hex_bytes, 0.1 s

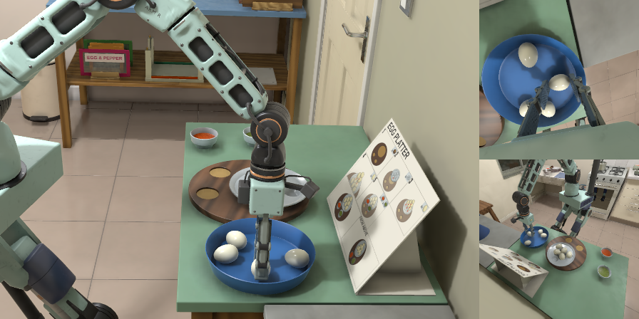R 77 775 1026, 0 100 -9, 0 -9 -100, 48. Camera 819, 2 48 88, 100 -5 0

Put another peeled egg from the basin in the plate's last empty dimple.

80A7E6780800800800A86
